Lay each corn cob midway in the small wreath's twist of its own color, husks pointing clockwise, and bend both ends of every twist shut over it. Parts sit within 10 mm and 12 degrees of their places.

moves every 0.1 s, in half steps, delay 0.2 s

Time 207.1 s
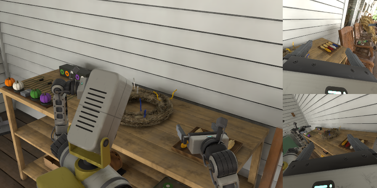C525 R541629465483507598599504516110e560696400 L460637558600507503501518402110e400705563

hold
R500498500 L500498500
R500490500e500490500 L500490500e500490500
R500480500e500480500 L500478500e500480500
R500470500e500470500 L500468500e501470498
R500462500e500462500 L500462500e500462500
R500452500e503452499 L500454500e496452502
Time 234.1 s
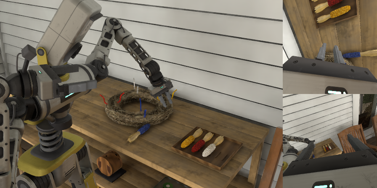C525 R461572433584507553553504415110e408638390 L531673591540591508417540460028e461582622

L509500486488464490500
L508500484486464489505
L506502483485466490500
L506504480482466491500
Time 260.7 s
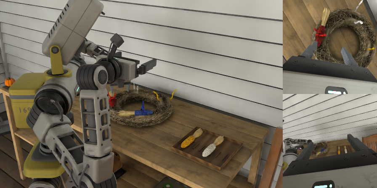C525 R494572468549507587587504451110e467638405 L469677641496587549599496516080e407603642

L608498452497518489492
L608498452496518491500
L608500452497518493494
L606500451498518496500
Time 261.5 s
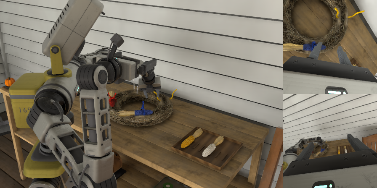C525 R494572468549507587587504451110e467638405 L515676621517588544599486490052e444626640

L603504454507518511500
L600506454510518514500
L587504460510514511497
L564504469506508506500
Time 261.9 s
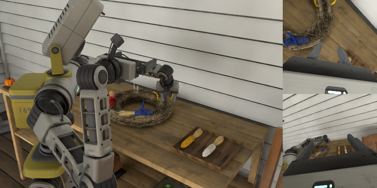C525 R494572468549507587587504451110e468638405 L539676610514588546597497476052e471631623

L539502482502504501500
hold
L503500499
hold
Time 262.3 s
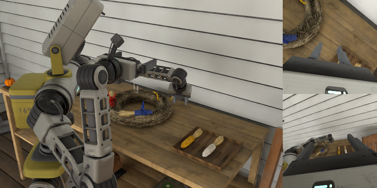C525 R494572468549507587587504451110e468638405 L549677605514587548596500472049e478632615

hold
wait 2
B500500496
B500500484
B500500468
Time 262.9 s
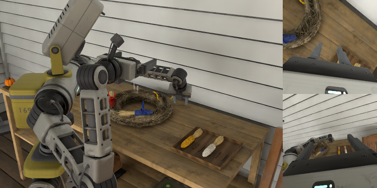C525 R494572468549507587587504451110e468638405 L549677605514587548596500472049e479631615

R499500497 L502500497 B500500452
B500500440
R499500497 L500500496 B500500433
B500500430
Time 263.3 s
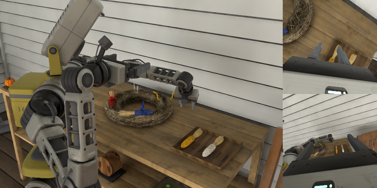C525 R488572459558507581581504442110e458638401 L558677589519587546592500462049e487632609

R498500499 B500500432
B500500438
B500500449
R501500503 L501500503 B500500463
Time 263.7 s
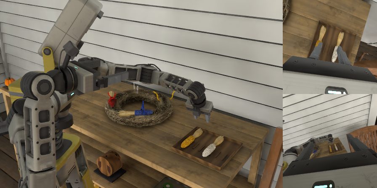C525 R475572444573507568568504427110e434638393 L570677557528587541583500444049e504632591

B500500480
L501500503
R503500502 L500500504
hold
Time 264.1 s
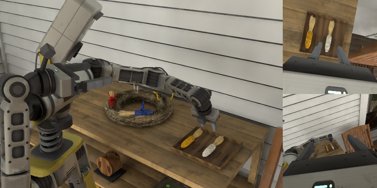C525 R469572438579507561561504421110e420638391 L573677542532587539577500436049e513632579

hold
hold
L501522498
L500548496
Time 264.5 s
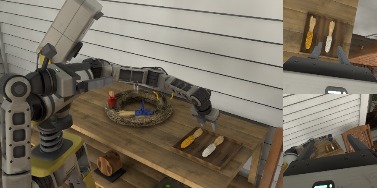C525 R469572438579507561561504421110e420638391 L573677543532587538577500437049e512632580

L499576497
L501592498
L500600500
L500596500
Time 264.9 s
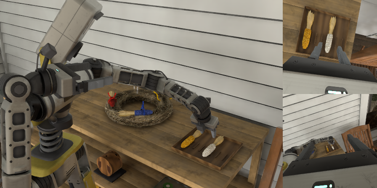C525 R469572438579507561561504421110e420638391 L573691543531587539577500437049e511637578

L500576500
L500558500
L500538500
L500526500
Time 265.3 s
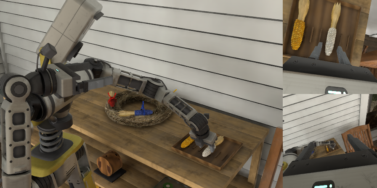C525 R469572439579507561561504421110e420638391 L573707542531587539577500437049e510643575

L500514500
L500510500
hold
hold
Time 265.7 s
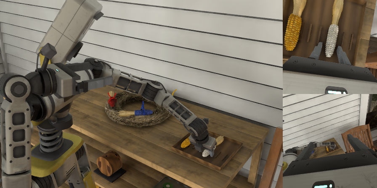C525 R469572439579507561561504421110e420638391 L573712542531587538577500437049e509645573

L500498500500500500471
hold
hold
hold
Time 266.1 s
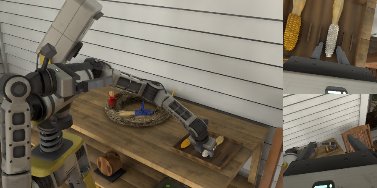C525 R469572438579507561561504421110e420638391 L573712542531587538577500437031e509646573

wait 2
L500474500
L500446500
L499416502
L497402508
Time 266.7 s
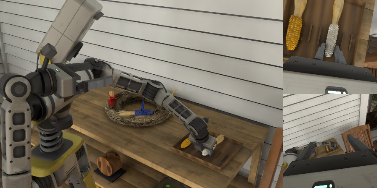C525 R469572438579507561561504421110e420638391 L573707542532587538577500437031e510644575

L493396522500504500500
L487402539500508500500
L479420563502510501500
L470442581502512501500
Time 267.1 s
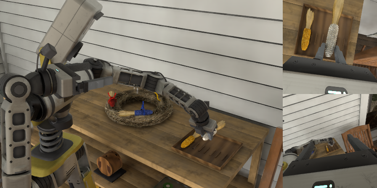C525 R469572438579507561561504421110e420638391 L572688545533587537576499435031e511637580

L465466594500512500500
L463482600500512500500
L464492602500512500500
L465498604502512501500
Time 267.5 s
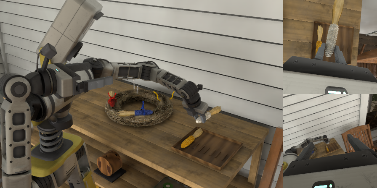C525 R469572439579507561561504421110e420638391 L565677566536587534569500428031e501629604

L465500604502512501500
L465500604500512500500
L463500604500510500500
L461500603500510500500
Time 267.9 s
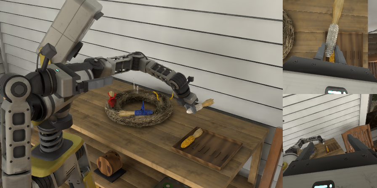C525 R469572439579507561561504421110e420638391 L558677585539587532563500422031e489624617

L459500602500512500500
L458498601500512500500
L454498599500512500500e413452526
L451498597500512500500
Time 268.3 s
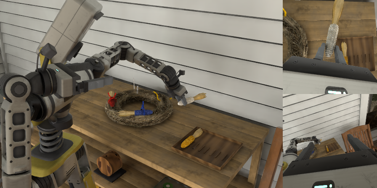C525 R469572439579507561561504421110e420638391 L550677607541587528556500417031e471613629

L447500595500512500500
L443500594502512501500
L440500592502514501500
L437498588500514500500
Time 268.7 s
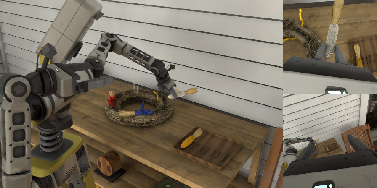C525 R469572439579507561561504421110e420638391 L539677627544587524548500412031e453603633

L432498585501514498500e432474492
L429500583501514498500e434484492
L427500582500514500500e434496492
L425498581502514501500e436512493
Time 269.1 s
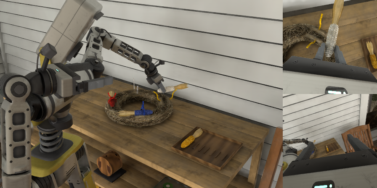C525 R469572439579507561561504421110e420638391 L526677646546586520539500408031e439595632

L425498578502514501500e435530494
L423500577502514501500
L423502577500514500500
L425502578500516500500
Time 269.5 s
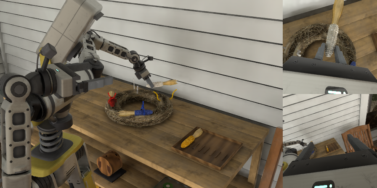C525 R469572438579507561561504421110e420638391 L510677663548586515530500405031e425597630

L427504579502516501500
L429506583502514501500
L433512583502512501500
L441514579500510500500
